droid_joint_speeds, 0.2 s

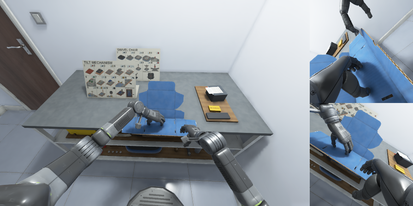R joints 3 25 -22 119 17 -68 30, 403 -138 832, 4 21 -98, 99 11 7, 66, tips 15 5 125, 21 86 125, 4 86 125, -12 88 121, -28 90 109. L joints 41 13 -44 65 64 -62 -67, 522 31 778, 18 -1 -98, -5 100 -2, 67, tips 15 -6 124, 21 -88 126, 4 -88 125, -12 -89 121, -27 -89 109. Torso joints 346. Base. Head 4 45. Camera 75 5 1440, 70 5 -71, 6 -100 0

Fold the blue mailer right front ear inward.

[0.19, -0.07, 0.19, -0.25, 0.17, -0.18, 0.18, 0.44, 0.000, 0.034, -0.004, 0.000, -0.018, 0.000, 0.000, -0.005, -0.002, 0.000, 0.000, 0.000, 0.000, 0.000, 0.000, 0.00, 0.00, 0.00, 0.00, 0.00, 0.00, 0.00, 0.30, 0.000, 0.000, 0.000, 0.000, 0.000, 0.000, 0.000, 0.000, 0.000, 0.000, 0.000, 0.000, 0.000, 0.000, 0.000, 0.000, 0.000, 0.000, 0.00, 0.00, 0.00]
